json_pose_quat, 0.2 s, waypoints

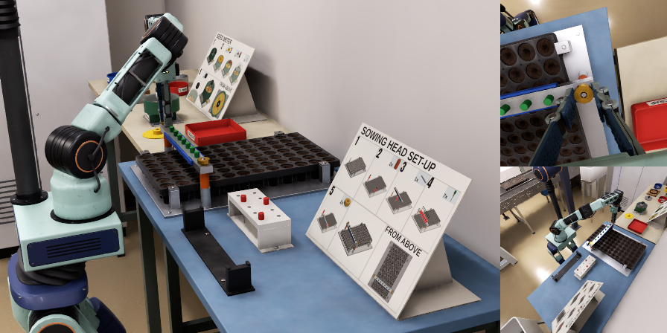R 358 499 1030, 2 1 -100, -4 100 0, 30. Base. Camera -147 -1669 1656, 31 89 -34, 94 -35 -4
{"arm": {"position": [0.358, 0.499, 1.030], "rotation": [0.010, -0.021, 1.000, 0.003], "gripper": 0.030}, "base": [0.000, 0.000, 0.000]}

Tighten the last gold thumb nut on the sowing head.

{"arm": {"position": [0.359, 0.498, 1.031], "rotation": [0.011, 0.200, 0.980, 0.005], "gripper": 0.000}}
